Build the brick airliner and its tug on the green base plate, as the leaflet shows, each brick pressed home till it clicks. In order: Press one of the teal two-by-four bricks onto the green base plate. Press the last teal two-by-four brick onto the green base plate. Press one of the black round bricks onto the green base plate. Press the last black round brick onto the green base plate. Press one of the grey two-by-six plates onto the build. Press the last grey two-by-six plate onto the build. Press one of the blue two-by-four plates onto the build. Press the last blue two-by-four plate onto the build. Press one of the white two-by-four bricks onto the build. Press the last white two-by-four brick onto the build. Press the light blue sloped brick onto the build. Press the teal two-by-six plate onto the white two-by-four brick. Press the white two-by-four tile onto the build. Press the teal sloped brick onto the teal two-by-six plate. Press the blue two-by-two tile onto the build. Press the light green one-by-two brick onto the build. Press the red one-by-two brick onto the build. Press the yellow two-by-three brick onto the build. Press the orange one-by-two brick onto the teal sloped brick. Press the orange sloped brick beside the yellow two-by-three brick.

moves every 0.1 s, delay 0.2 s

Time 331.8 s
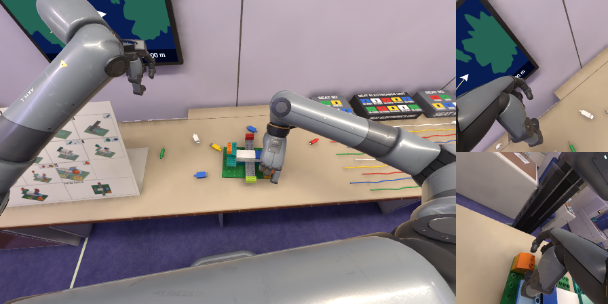C556 R534639328499600505473505404025t517517608i526572610m506545569r487542562e605581295 L442585365500600500499500400025t517482608i527425609m506456575r487460567e390578277 E491556

R500497500t500503500
R500493500m500500502
R500491499m500500501
R500491499
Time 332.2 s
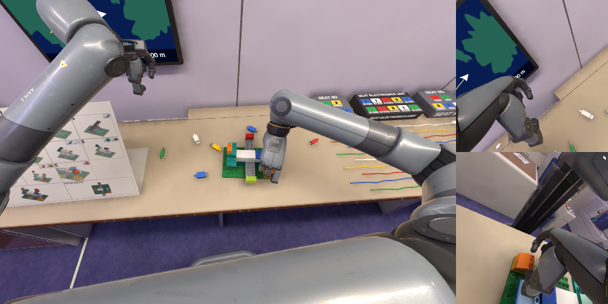C556 R534638328499600505473505404023t517519607i526572609m506544574r487541566e605581295 L442585365500600500499500400025t517482608i527425609m506456575r487460567e390578277 E491556

R501493500499500500500t500505500i499495500
R502496502496500500500t500510500i499490500
R502499502495500499500t500502500i500498500
Rt501507498i500494497m500500498r500500498
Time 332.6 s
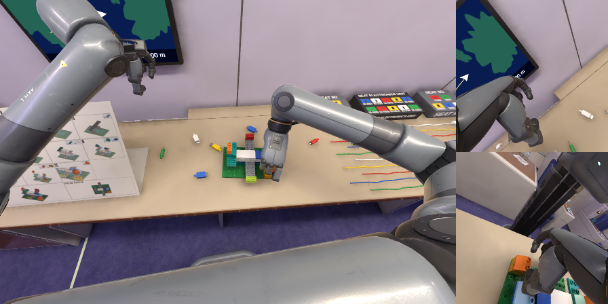C556 R534634328499600504473504404018t517522607i526570609m506544575r487541566e606580295 L442585365500600500499500400025t517482608i527425609m506456575r487460567e390578277 E491556

R500500500499500500500t500499500i500497500m500500501r500500501
Rt500501501m500500501
Rt500501501i500497502m500500501
Rt500503500i500497500
